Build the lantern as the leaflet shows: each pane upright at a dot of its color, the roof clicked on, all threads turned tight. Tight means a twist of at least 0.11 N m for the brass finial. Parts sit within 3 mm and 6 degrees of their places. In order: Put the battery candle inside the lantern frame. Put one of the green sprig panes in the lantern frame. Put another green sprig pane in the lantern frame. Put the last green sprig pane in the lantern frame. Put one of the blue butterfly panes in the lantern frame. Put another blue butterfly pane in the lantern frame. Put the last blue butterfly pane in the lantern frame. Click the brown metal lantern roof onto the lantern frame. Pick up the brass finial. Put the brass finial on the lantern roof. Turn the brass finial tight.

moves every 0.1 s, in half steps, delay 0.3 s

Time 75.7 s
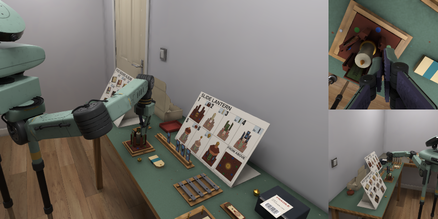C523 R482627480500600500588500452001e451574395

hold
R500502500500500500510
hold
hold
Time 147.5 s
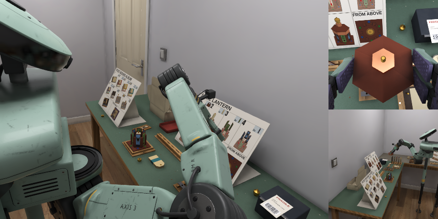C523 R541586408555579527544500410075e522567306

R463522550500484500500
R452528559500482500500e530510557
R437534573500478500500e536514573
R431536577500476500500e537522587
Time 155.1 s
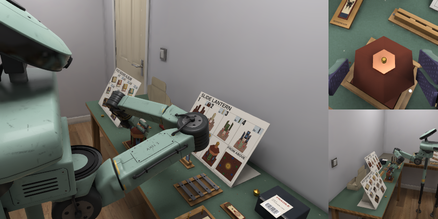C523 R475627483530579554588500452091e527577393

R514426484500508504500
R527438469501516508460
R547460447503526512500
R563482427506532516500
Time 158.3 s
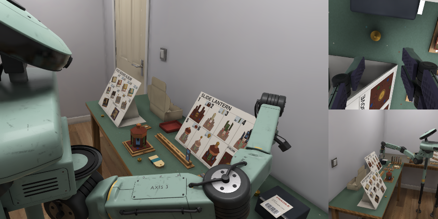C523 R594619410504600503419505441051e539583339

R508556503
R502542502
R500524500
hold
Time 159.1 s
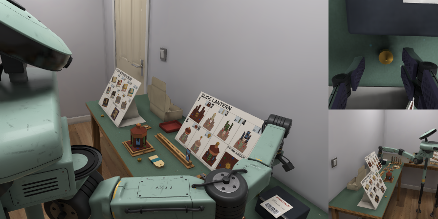C523 R601638411500600500415500447051e542592345

R492530501
R498530500
R500528500
R500524500
hold
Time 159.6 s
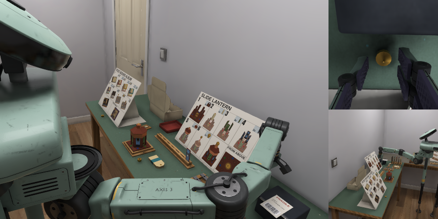C523 R600642411500600500414500448037e542593343

R500504500
hold
hold
R500500500500500500472
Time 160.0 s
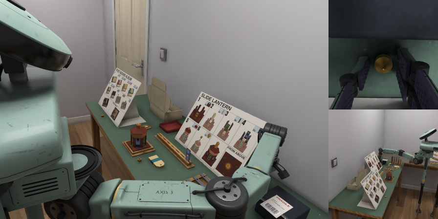C523 R600646411500600500415500448038e542596342

hold
hold
hold
hold
hold
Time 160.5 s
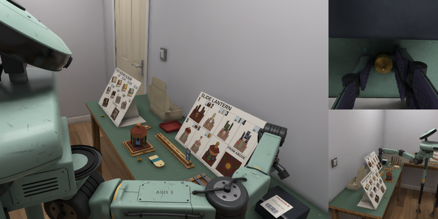C523 R600646411500600500415500448030e542596342

hold
hold
R500488500
R500468500
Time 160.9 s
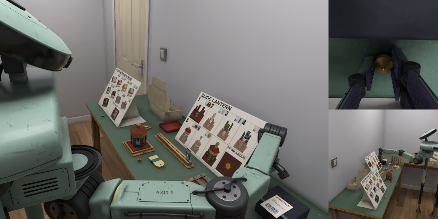C523 R600646411500600500415500448022e542596342

R498442500
R496424500500498500500e497470510
R488412501502494498500
R478414498502490496500
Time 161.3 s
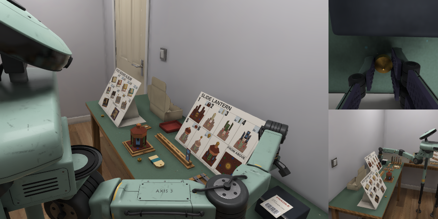C523 R600642411500600500415500448022e542594343

R461418496503482492500e484448463
R441422494507474487500e478442438
R423436490509466485500
R404450488508456481500
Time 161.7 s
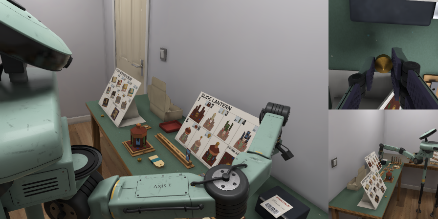C523 R596625411503600501418503444022e541587342

R396466488506452479500
R388472489506450475500
R389476491504450476500
R387478493501448474500
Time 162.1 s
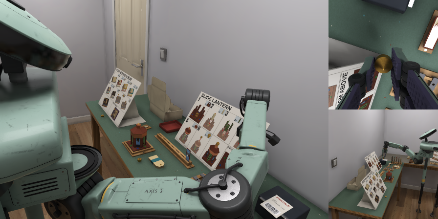C523 R580612409515598509437516424022e535578327

R386480504495446474500
R387482514492444477500e488494483
R388484525488442479500e501490510
R393486537484440482500
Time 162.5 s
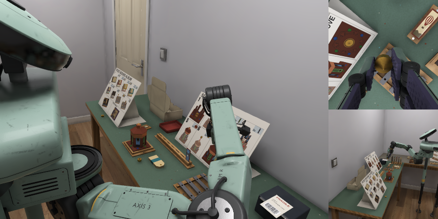C523 R557607407530594518471527408022e529576311

R398490549478438484500e518474558
R404492562475436487500e529478588
R411496571473436491500e529476606
R416496581471436495500e524472618
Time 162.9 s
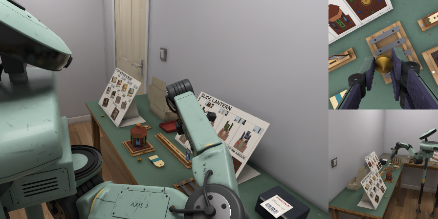C523 R534603413536591523515518403022e528573312

R422500586472436499500
R429502592472438503500
R431502595474436505500
R433502595476436504500
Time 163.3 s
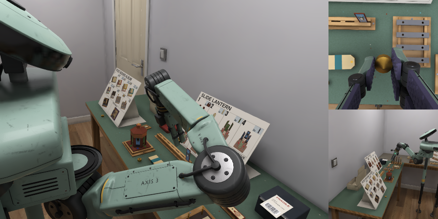C523 R516603428531593520558498418022e533567332

R431502595477436506500e489508628
R433502595479436508500
R435504593481436510500
R433504595483434510500
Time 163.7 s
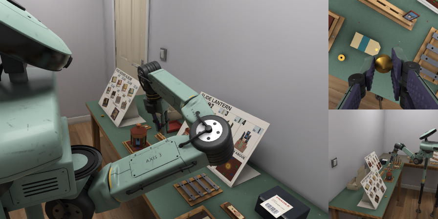C523 R501603447521597513588487454022e533564359

R433504595485434512500e455510609
R433502595487434513500
R442504582491442511500
R454514565495454509500
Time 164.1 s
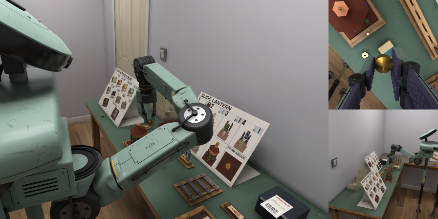C523 R487604467510599505600490501022e527567385

R472522543497470506500
R490530519
R499526506502496502500
R502514500502500502500
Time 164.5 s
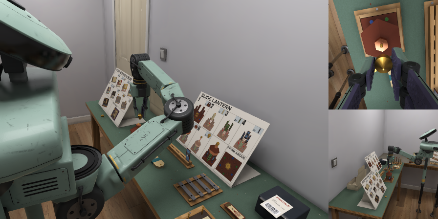C523 R476606482501600500592499538022e516570405

hold
hold
hold
R500502500
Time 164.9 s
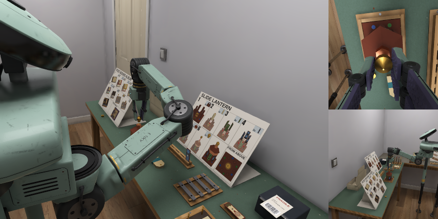C523 R475610484500600500591500542022e516573407

R498506500
R498510500
R500512500
R500512500
R500510500
R500508500
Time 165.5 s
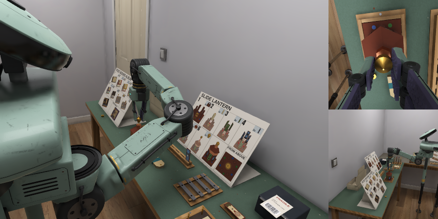C523 R475611484500600500591500541022e516573407

hold
hold
hold
R500500500500520500500
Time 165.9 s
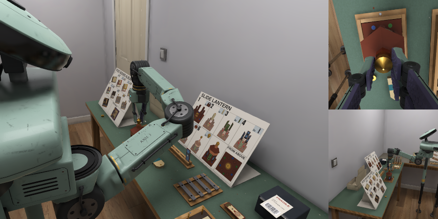C523 R475613483500600500591500541022e517574406

R500500500500546500500
R500500500500574500500
R500500502500594500500
R500500502500602500500
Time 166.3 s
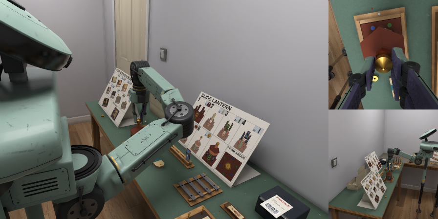C523 R475613483500600500595500532022e517574406

R500500500500608500500
R500500500500608500500
R500500500500604500500
R500500500498604500500e496496500
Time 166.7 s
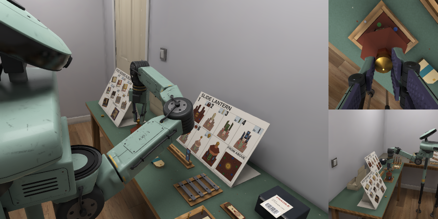C523 R475613483500600500594500466022e516570405

R500500500498608500500e500506504
R500500500500606500500
R500500500500606500500e500504502
R500500500500606500500
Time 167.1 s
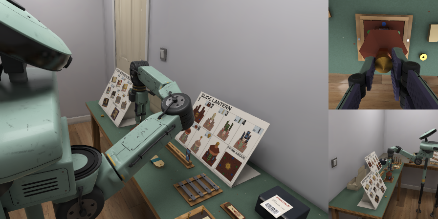C523 R475613483500600500545500411022e515566404

R500500500498604500500e498494498
R500500500500586500500
R500500500500560500500
R500500500498534500500
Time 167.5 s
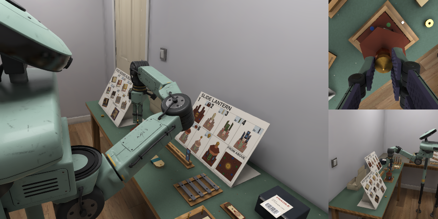C523 R475613484500600500470500405022e515567404

R500500500500512500510
R500500500500502500500
hold
hold
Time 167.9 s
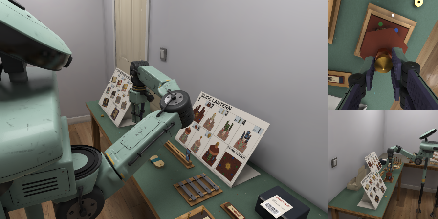C523 R475613484500600500437500422022e514564403

R500500500500496500500
R500500498500478500500
R500500500500454500500
R500500500500426500500
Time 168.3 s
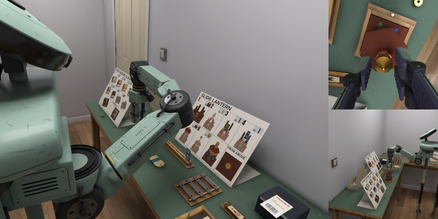C523 R475613484500600500437500422032e514564403

R498500500500404500500
R500502500500394500500
R500500500500390500500
R500500500500392500500
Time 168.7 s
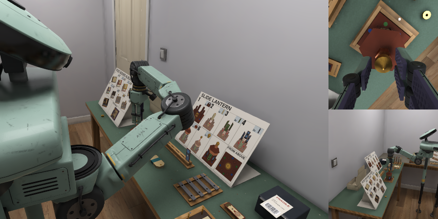C523 R475613483500600500472500404032e515566404

R498500500500390500500e505530512
R500502500500392500500
R500500500500392500500
R500500500500392500500
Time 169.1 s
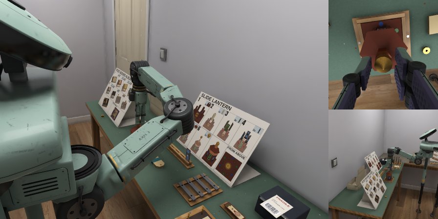C523 R475613483500600500548500412032e516571405

R500500500500392500500
R500500500500390500500e498500502
R500500500500392500500
R500500500500390500500
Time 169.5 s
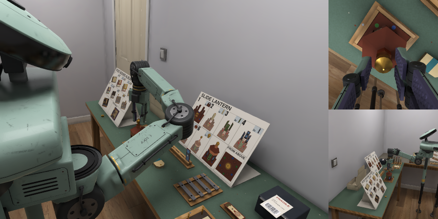C523 R475613483500600500596500472032e517576407

R500500500500392500500e500504502
R500502500500390500500e499488494
R500500500500392500500
R500500500500390500500
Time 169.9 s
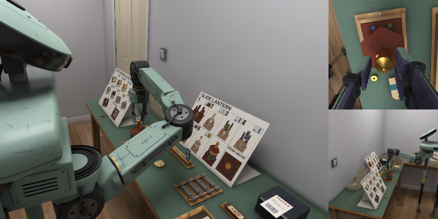C523 R475613483500600500588501548032e517577408

R500500500500390500500e500494498
R500500500500390500500
R500498500500390500500
R500500500500392500500e500506502
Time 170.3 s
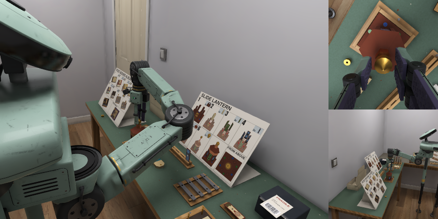C523 R475613483500600500529500596032e517577408

R500502500500390500500e499490494
R500500500500390500500
R500498500500390500500
R500500500500390500500e500498500
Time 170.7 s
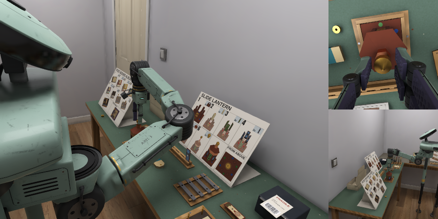C523 R475613484500600500453500588032e517577408

R500502500500394500500e500488496
R500500500500412500500
R500500500500436500500
R500500500500466500500
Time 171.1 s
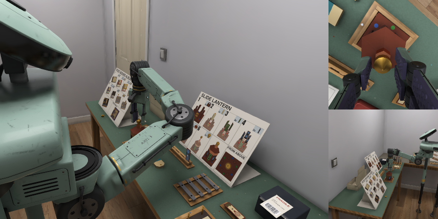C523 R475613484500600500404500529032e517577407

R500500500500488500500
hold
hold
R500500500500502500480
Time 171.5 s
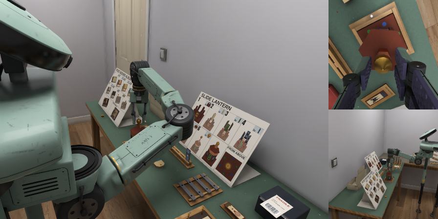C523 R475613483500600500400500490032e517577407

hold
R500500500500500500500
hold
hold
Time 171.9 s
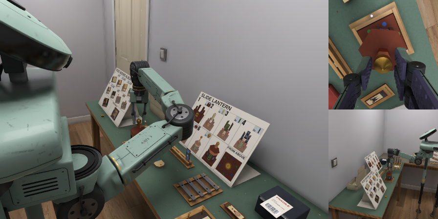C523 R475613483500600500400500490029e517577407

hold
hold
hold
hold
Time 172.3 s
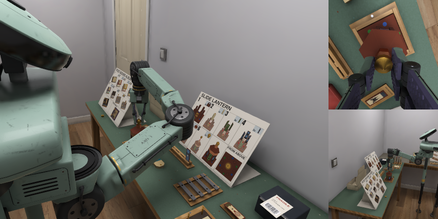C523 R475613483500600500400500490022e517577407

hold
R498500500500522500500
R498500500500548500500
R498500500500576500500
R498500500500596500500
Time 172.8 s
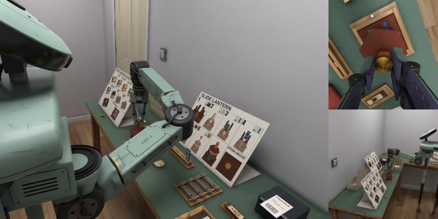C523 R475613483500600500400500490022e517577407

R498500500500608500500
R498500500500610500500
R498500500500610500500
R498500500500610500500
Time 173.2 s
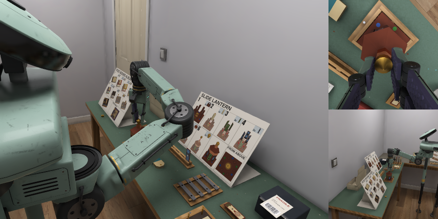C523 R475613483500600500407500538022e517574407

R498500500500608500500
R498500500500610500500
R498500500500610500500e496490498
R498500500500610500500
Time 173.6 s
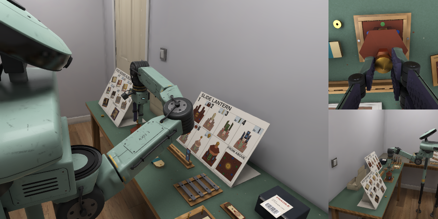C523 R475613483500600500461500592022e516570405

R498500500500610500500e498494498
R498500500500612500500e500504502
R500500500500608500500
R500500500500608500500e502506502
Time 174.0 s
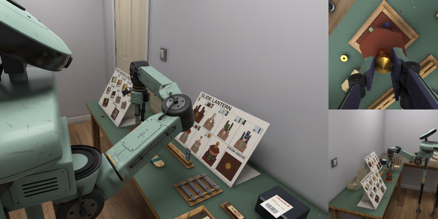C523 R475613483500600500537500593022e515567404

R500500500500610500500
R500498500500610500500e500500500
R500498500500608500500e500506504
R500498500500610500500
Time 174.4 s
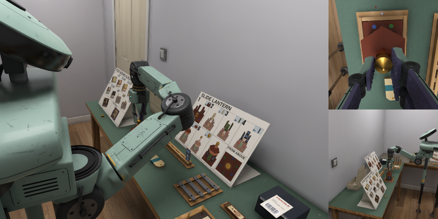C523 R475613483500600500592500539022e515567404

R500498500500608500500e500500500
R500498500500610500500e500504502
R500498500500610500500
R500498500500608500500e500502502
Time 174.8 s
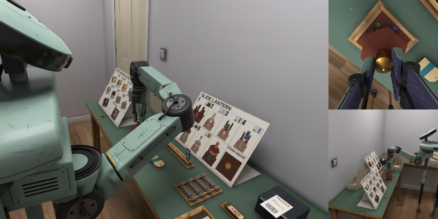C523 R475613483500600500593500463022e515567404

R500498500500610500500
R500498500500610500500e500498500
R500498500500610500500e500504502
R500498500500606500500
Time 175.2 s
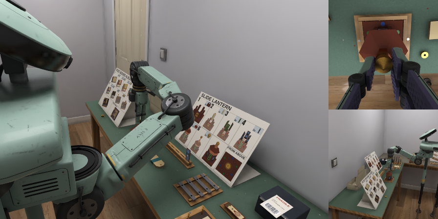C523 R475613483500600500540500408022e515567404

R500498500500586500500
R500498500500564500500
R500498500500534500500
R498498500500512500510
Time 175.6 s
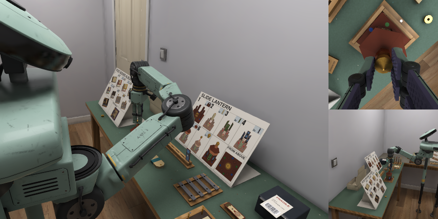C523 R475613484500600500463500407022e515567404

hold
hold
hold
R502502500500496500500
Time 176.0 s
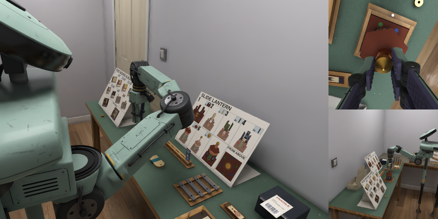C523 R475613484500600500438500422023e514564403

R502500500500478500500
R500500500500454500500
R500500500500426500500e509524507
R500502500500406500500
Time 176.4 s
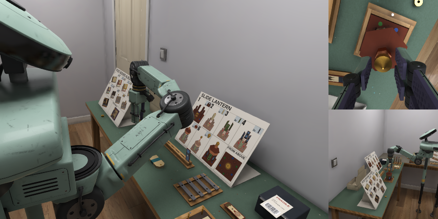C523 R475613484500600500438500421032e514564403

R500502500500394500500
R500500500500390500500
R498498500500390500500
R500500500500392500500
